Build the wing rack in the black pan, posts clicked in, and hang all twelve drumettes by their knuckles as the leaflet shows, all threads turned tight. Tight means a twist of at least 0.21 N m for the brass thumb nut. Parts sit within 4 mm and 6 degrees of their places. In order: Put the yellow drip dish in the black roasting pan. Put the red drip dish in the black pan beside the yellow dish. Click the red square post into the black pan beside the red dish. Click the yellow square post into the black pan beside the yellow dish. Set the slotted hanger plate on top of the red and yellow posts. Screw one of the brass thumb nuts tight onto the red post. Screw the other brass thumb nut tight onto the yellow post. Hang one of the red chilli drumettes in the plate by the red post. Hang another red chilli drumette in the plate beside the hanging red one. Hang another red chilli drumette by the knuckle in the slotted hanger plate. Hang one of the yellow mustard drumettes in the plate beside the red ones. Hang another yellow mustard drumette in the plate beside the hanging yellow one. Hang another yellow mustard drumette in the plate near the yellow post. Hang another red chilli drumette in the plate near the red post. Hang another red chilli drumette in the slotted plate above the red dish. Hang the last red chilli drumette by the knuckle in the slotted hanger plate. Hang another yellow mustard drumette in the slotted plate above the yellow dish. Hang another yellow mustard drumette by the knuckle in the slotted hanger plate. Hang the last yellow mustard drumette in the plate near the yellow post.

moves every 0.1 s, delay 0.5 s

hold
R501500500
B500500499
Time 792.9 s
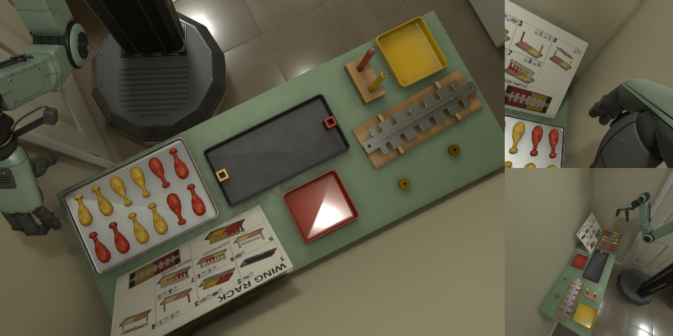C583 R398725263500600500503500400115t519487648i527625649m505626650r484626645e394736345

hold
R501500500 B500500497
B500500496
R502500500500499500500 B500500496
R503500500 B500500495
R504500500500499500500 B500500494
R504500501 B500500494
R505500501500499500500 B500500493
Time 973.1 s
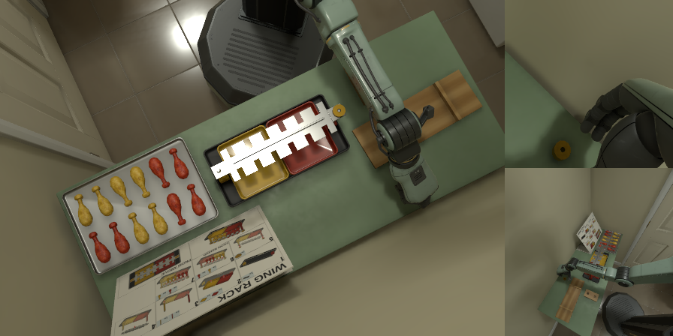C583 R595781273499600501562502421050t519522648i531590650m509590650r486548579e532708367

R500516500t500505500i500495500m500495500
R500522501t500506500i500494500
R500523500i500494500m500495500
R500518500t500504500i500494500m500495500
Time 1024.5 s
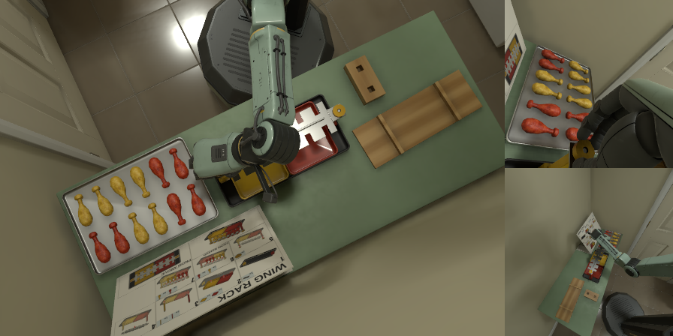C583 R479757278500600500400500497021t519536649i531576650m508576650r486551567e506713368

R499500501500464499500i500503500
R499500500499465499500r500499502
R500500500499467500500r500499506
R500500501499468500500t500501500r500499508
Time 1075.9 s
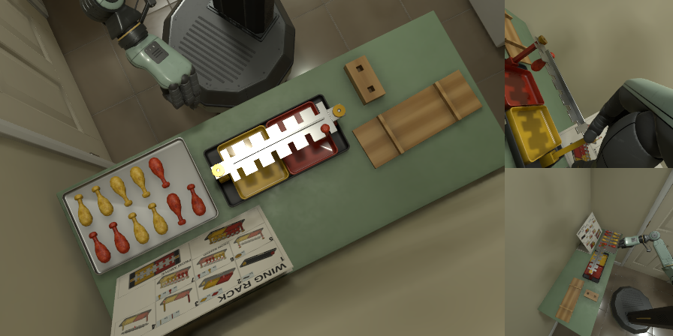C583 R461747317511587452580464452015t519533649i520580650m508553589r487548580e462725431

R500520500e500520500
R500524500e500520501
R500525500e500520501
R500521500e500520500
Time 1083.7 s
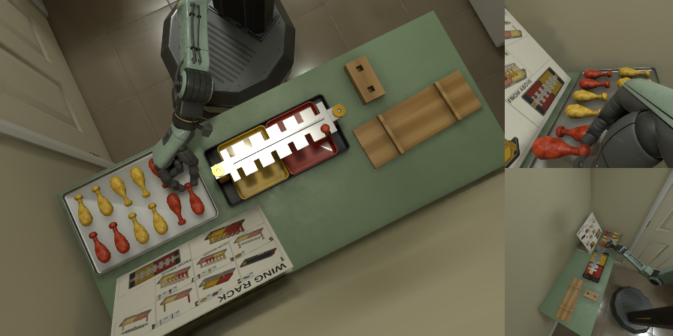C583 R456784272529572437408503462005t519539648i521572650m509553578r487550570e460758408

R502464498496484513500
R505461498495481515500
R507462498494480516500
R510465498494480516500
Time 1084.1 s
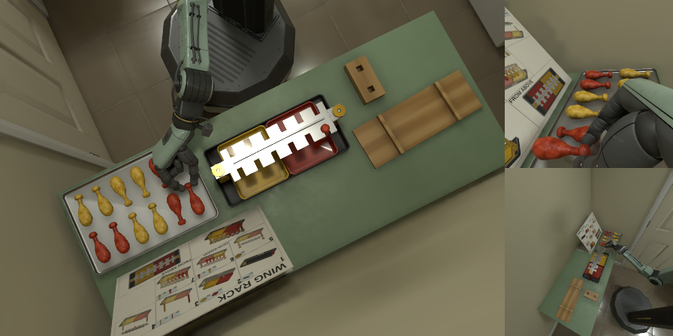C583 R456783272529572437408501460005t519539648i521572650m509553576r487551568e460758408

R513468498495480516500
R517470498495479516500
R522473498494478516500
R527476498493478516500
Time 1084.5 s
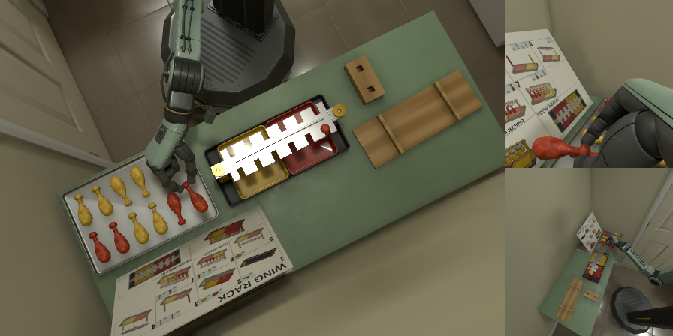C583 R457768271529574440422482440005t519539648i521572650m509554576r487551568e459759409

R533480498493477516500
R541485498493476517500
R549490498493474518500
R556496499493473518500
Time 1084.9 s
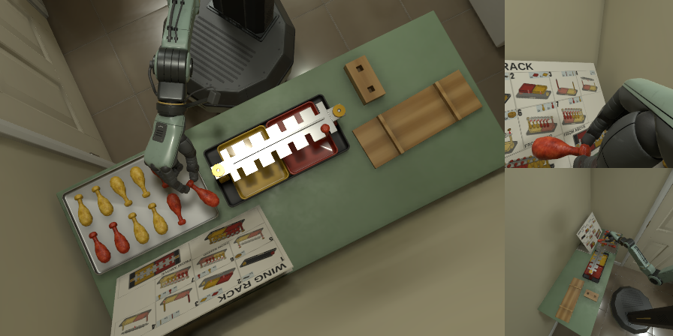C583 R463754271529577443451461422005t519539648i521572650m509554576r487551568e459758407

R559502500493473518500
R556505502492473518500
R551506505492473518500
R544507508492472517500t504518494
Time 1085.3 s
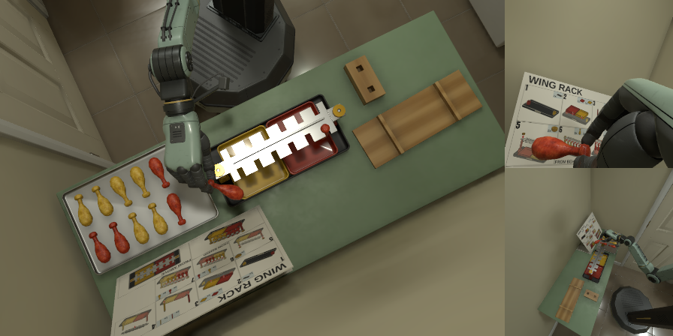C583 R478745270528578445492444417005t519539648i521572650m509554576r487551568e459757402

R539508509492472517500
R534509511492472518500
R531510512492472518500
R528510513492473518500
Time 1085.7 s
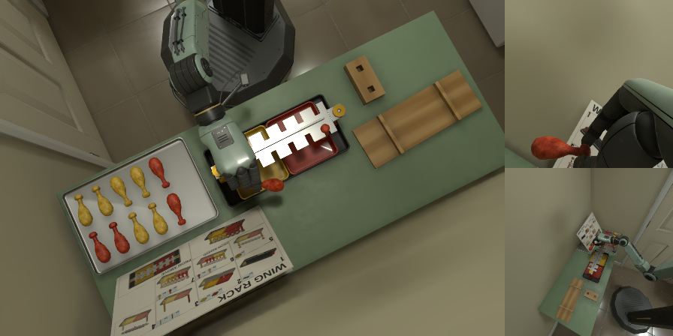C583 R502744270527580446540440431005t519539648i521572650m509554576r487551568e462756395

R525510514493473518500
R522511516493472518500
R519511516492473518500
R517511516493474517500
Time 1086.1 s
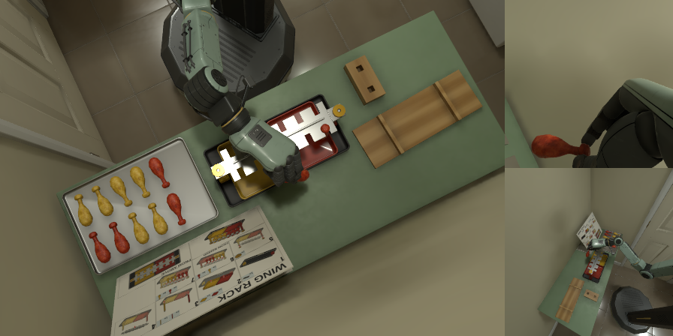C583 R519747274526580447578450463005t520539648i521572650m509554576r487551568e465753388

R514510515494476516500
R510507512495482512500
R506505508497489508500t501518495
R503503505499494504500
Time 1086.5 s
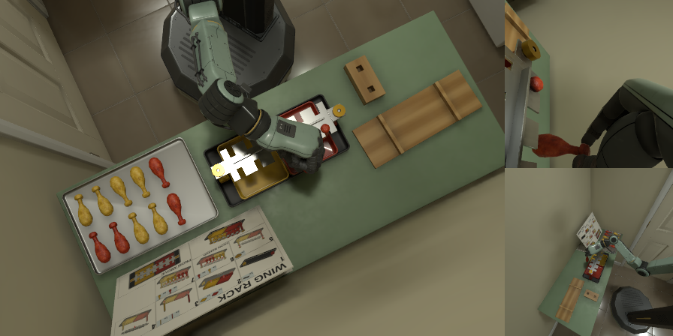C583 R531752280526580447596472505005t521539648i521572650m509554576r487551568e469749380

hold
hold
hold
R495500507
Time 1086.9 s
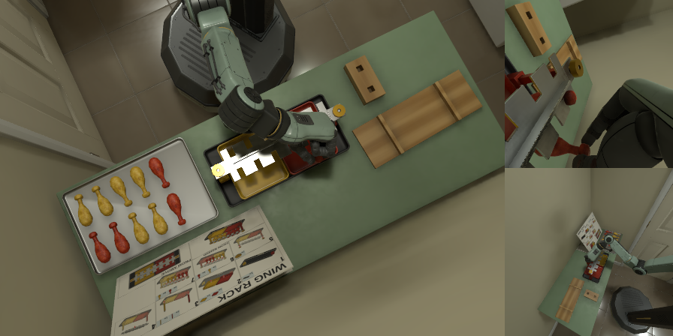C583 R537756286526580447592496540005t521539648i521572650m509554576r487551568e473746375

R491501515
R490501518
R491500518
R493501516
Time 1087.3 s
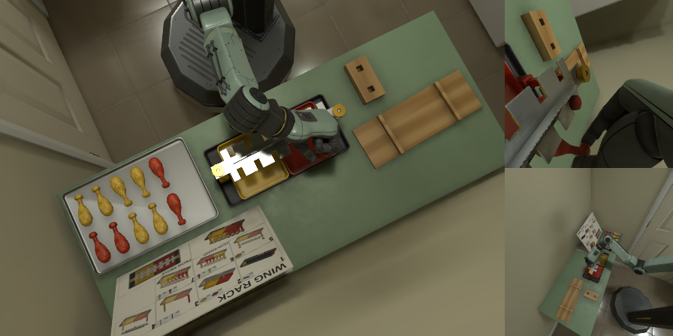C583 R538756287526581447590500545005t520539648i521572650m509554576r487551568e474745374

R494501513
R496500508
hold
hold
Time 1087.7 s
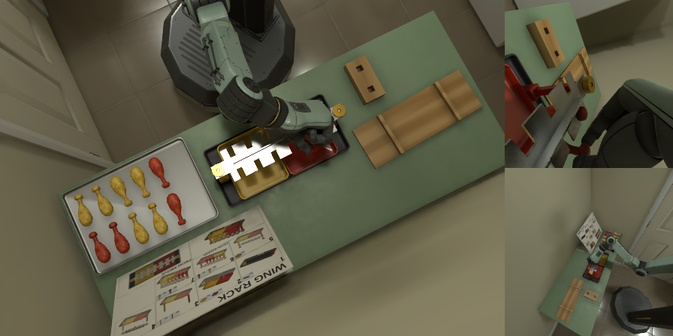C583 R534757293526581447590500544005t520539648i521572650m509554576r487551568e472748378

hold
R500500500t501514495i503485495
R500500501t500512496i502488496
Rt500510497i501490497
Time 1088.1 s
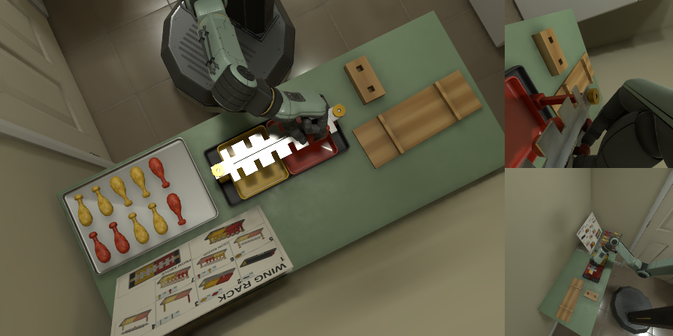C583 R532757298526581447590500544005t520539648i521572650m509554576r487551568e471750383

R499500501t500508498i501491497
R499500501i501492497
R499500501t501507498i501492498
R500500501i501493498
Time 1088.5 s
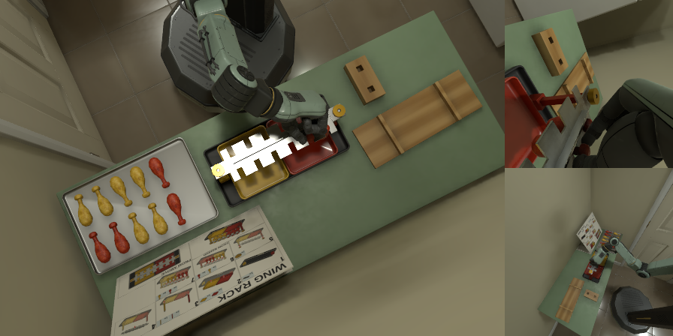C583 R532757298526581447590500544005t520539648i522572650m509554576r487551568e471750383

Rt501507498
hold
Rt500506498i501493498m500500501
Rt500505499i501495499
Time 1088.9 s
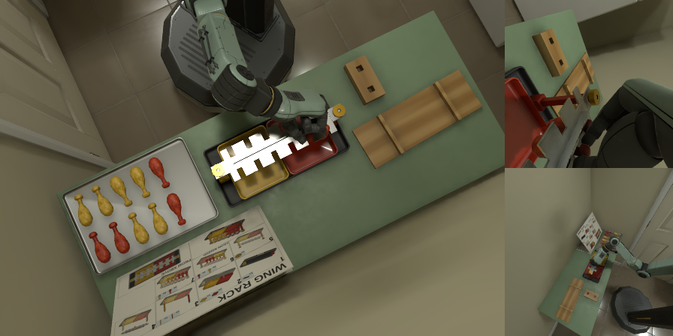C583 R532757299526581447590500544006t520538648i521573650m509554576r487551568e470750383

R500501500t500502500i500498500m499500500
Rt501500500i500501500m500500499
R499501501t500499500
Ri500501500
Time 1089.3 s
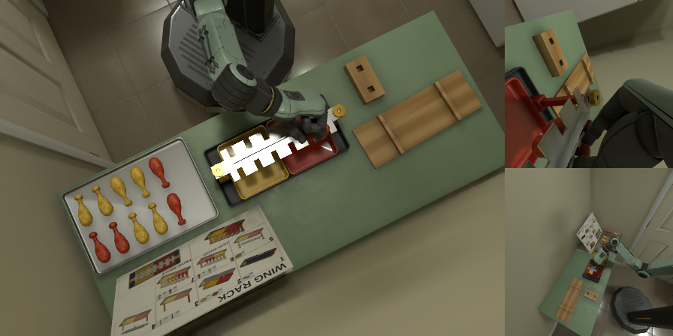C583 R532757299526581447590500544007t520538648i521573650m509554576r487551568e470750383

Rt500499500i500501500
R500499500t500497500i500503500
R499490502i500505500
R497479504500501500500i499505500m500500502r500499501
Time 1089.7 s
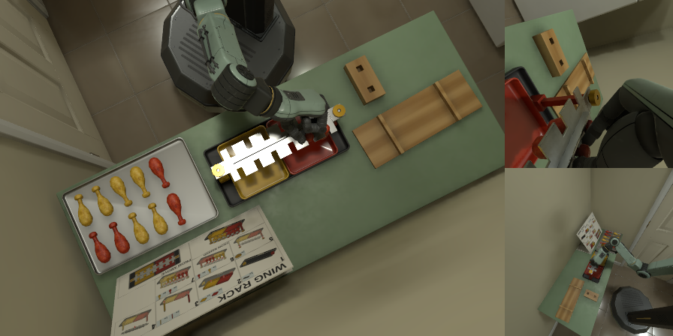C583 R532757299526581447590500544009t520536649i521574650m508554576r487551568e470750383

R493473504501503499500m500499507r500498506
R487473502502506497500t500499500i500501500m500498509r500497508
R476480496505512493500m499500506r500498508
R465489488507518489500m499501504r500500506
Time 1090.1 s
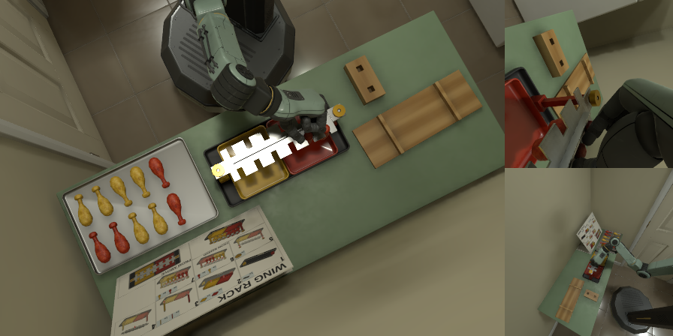C583 R531757299526581447590500544012t520534649i521576650m509554575r487551568e470751383

R457493484509524487500m500500503r500500504
R453494482510527486500m500500503
R452495481510528485500m500500503
R453498481509528485500
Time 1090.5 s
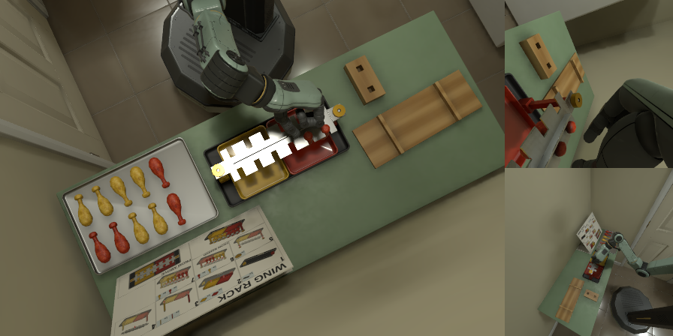C583 R527746300525581447593496538014t520533649i520580650m509552583r487548574e470750381

R454500481509528485500m500500502
R454503481509529485500
R455505480509529486500
R457507480509529486500
